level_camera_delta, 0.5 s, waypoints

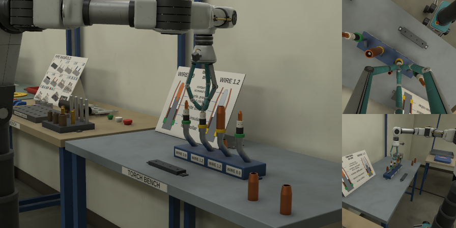R 107 288 1841, 0 100 0, -62 0 78, 6, tips 0 -9 199, 8 5 199, -8 5 199. Base. Camera 482, 0 17 99, 100 -1 0

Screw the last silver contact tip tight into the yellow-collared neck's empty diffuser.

R501500500500574500502t500498500i502501500m498500500 B500500500
